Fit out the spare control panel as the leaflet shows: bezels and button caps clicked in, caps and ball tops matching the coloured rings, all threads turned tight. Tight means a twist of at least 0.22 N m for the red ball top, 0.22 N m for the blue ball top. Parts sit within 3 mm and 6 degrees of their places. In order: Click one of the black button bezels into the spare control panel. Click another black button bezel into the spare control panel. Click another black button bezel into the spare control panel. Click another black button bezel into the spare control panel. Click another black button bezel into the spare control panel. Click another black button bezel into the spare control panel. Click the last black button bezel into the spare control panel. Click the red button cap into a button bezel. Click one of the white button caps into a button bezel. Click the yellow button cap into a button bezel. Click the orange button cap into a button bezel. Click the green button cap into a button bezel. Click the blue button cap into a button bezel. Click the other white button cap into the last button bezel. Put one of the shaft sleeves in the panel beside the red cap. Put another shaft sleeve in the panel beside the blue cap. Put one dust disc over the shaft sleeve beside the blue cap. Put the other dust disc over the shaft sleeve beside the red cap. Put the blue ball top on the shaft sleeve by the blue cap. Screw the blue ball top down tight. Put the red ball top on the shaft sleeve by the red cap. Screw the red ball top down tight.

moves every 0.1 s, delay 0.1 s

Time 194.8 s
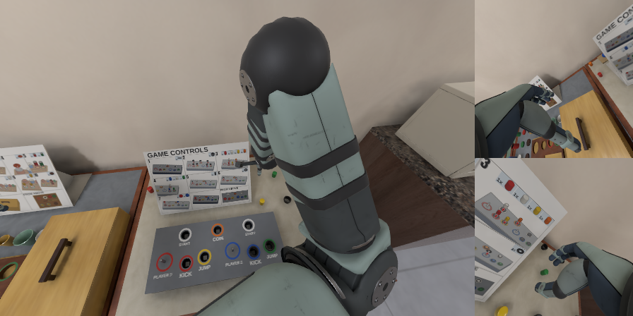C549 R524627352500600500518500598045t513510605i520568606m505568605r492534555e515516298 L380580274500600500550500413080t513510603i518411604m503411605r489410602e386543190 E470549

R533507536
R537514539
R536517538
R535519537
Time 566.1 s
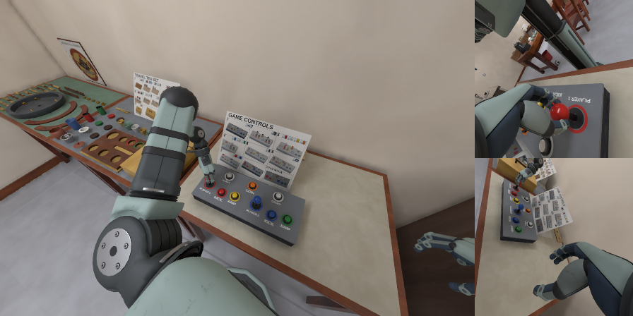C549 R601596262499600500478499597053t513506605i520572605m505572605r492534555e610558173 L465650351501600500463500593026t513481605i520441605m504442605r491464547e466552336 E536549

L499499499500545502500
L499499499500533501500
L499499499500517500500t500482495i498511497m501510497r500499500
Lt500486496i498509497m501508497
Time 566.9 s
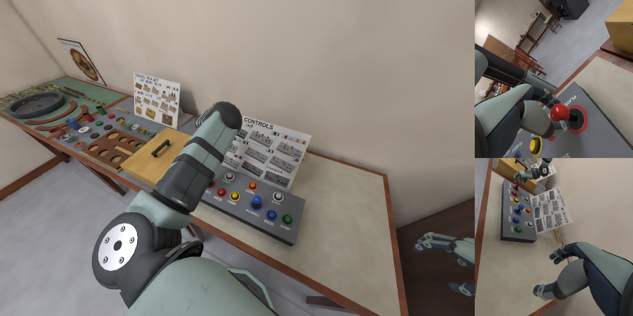C549 R601596262499600500478499597053t513506605i520572605m505572605r492534555e610558173 L464649351500600500530500595027t512482604i519441605m505442605r491463547e490558331 E536549

L499499500500491500500t501500500i500499500m500499500
L498499500500486500500t501501500
L498500500500475500500i500499500m500499500
L499500499500460500500t501501500i500499500
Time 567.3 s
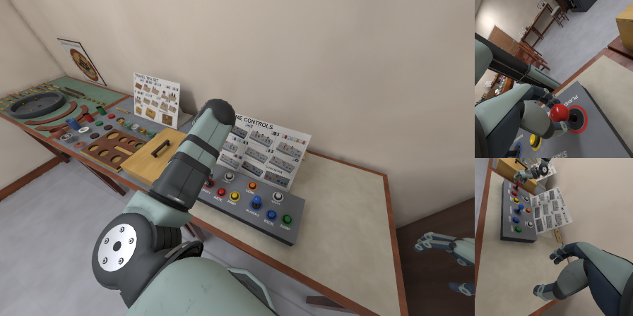C549 R601596262499600500478499597053t513506605i520572605m505572605r492534555e610558173 L464649352499600500514500599031t512484605i520440605m505440605r491463547e480556334 E536549

L500499499500449500500t500503500i500496500m500497500
L499499499500445500500t500503500
L500499499500444500500i500498500
L500499499500444500500r500501501
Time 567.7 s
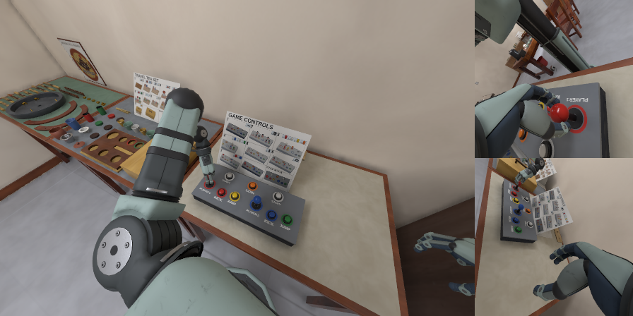C549 R601596262499600500477499597053t513506605i520572605m505572605r492534555e610558173 L464650351499600500453500588036t512486604i520437605m505437605r491463547e464552336 E536549

L500499499501446500500r500502503
L500500499501445500500t500499500r500501504
L500500499500445500500r500501505e481484490
L499499500500445499500r501501505
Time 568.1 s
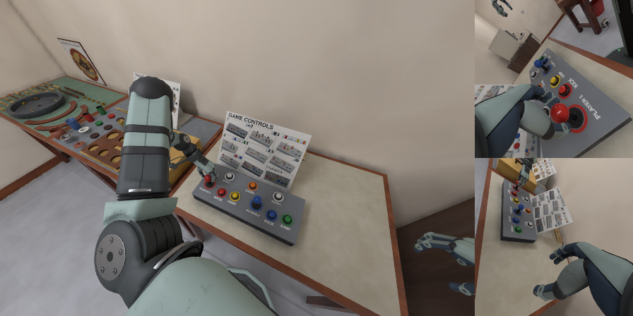C549 R601596262499600500478499597053t513506605i520572605m505572605r492534555e610558173 L465650351500600499401500516037t512486604i520436605m505436605r491465550e448542332 E536549

L499499500501446500500
L499499500501446500500r500501503
L499499500500446500500
L499499500500446500500r500500501
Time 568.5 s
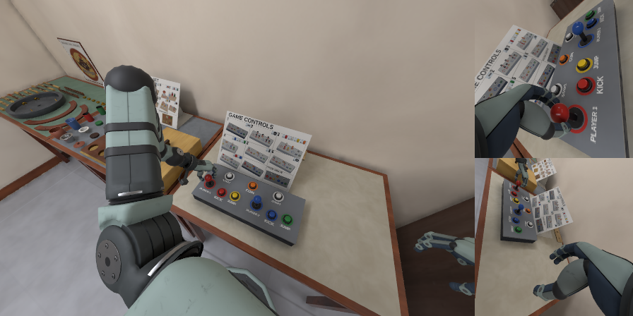C549 R601596262499600500478499597053t513506605i520572605m505572605r492534555e610558174 L465650351501600499420500440036t512486604i520436605m505436605r492466555e445536329 E536549

L500499500501451501500
L500499499501459501500e535492499
L500499500501467500500
L499499500500470500500
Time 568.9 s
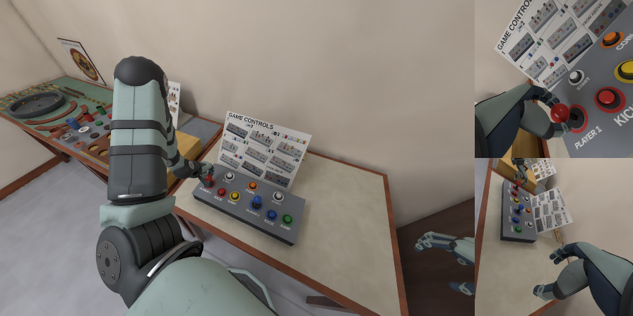C549 R601596262499600500478499597053t513506605i520572605m505572605r492534555e610558174 L465650351501600499474499403036t512486604i520436605m505436605r492466556e458533328 E536549

L499500499500470500500
L499500499500470500500
L499500499500470500500
L499499500500469500500
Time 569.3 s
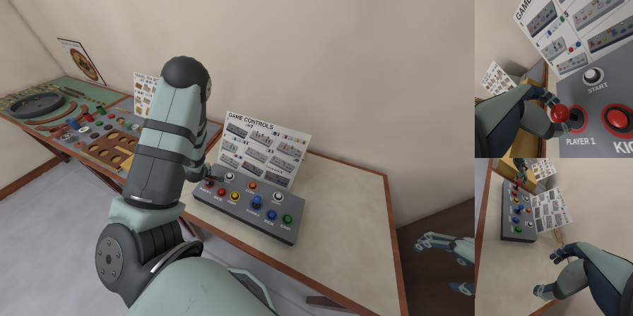C549 R601596262499600500478499597053t513506605i520572605m505572605r492534555e610558174 L464650351501600499511499401036t512486604i520436605m505436605r492466556e477533325 E536549

L498499500501462500500
L498500500501454500500
L498500500500448500500
L499499500500445500500
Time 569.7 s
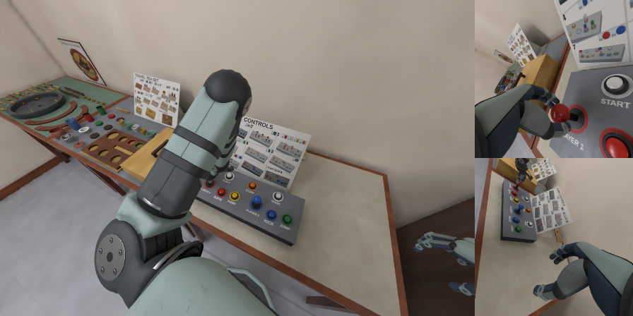C549 R601596262499600500478499597053t513506605i520572605m505572605r492534555e610558174 L464649352500600500568500427036t512486604i520436605m505436605r492466556e495537318 E536549

L499500500500444500500
L498500500500444500500
L498500499500444500500
L498500499499445500500
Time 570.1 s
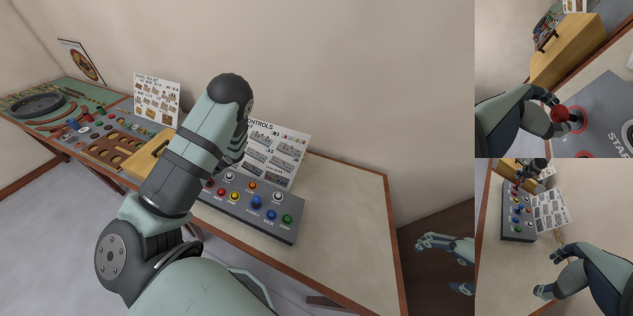C549 R601596262499600500478499597053t513506605i520572605m505572605r492534555e610558174 L464649352500600501599500489036t512486604i520436605m505436605r492466556e493538321 E536549

L499500499499451500500
L499500499499459500500
L498500498500473500500
hold
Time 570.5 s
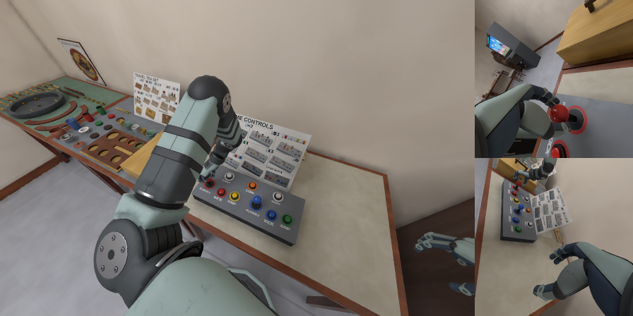C549 R601596262499600500478499597053t513506605i520572605m505572605r492534555e610558173 L464649351500600500579500562036t512486604i520436605m505436605r492466556e480543330 E536549

L499499499500498500500
L500499499
Lt500499500m500501500
L499500499500503500500t500496500i500504500m500505500
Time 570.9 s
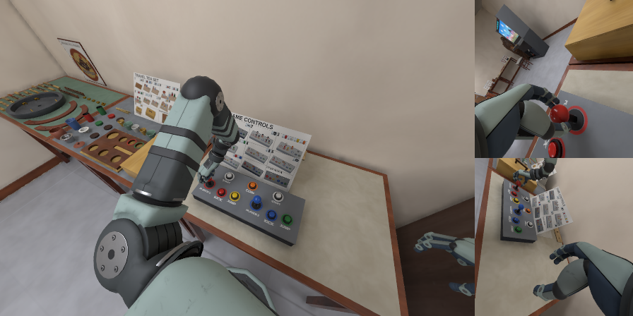C549 R601596262499600500478499597053t513506605i520572605m505572605r492534555e610558174 L464649351499600500576500566036t512485604i520436605m505436605r492466556e479543330 E536549

L499500500500506500500t500495500
L499499500500511500500t500495500i500504500m500505500
L499499499500516499500t500501500i500504500m500501500
L499500499500529499500i500504500
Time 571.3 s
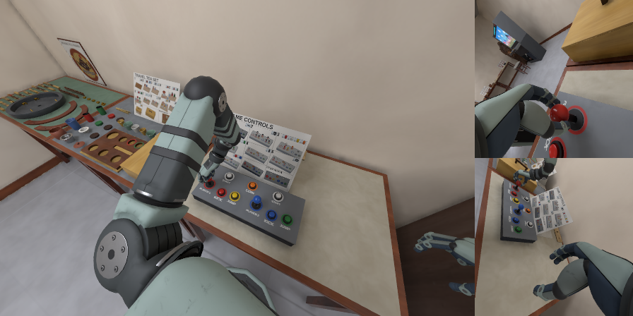C549 R601596262499600500478499597053t513506605i520572605m505572605r492534555e610558173 L464649351499600500583500556030t513483605i520440605m505440606r492466556e482542328 E536549

L499500499500544500500i500505500e532491480
L500499500501553500500t500491499i500501500m500504499r500500499
L500499500501555500500t501482496i499504498m500508497r500500498
L500499500500555500500t501476493i499508497m500511496r500500497
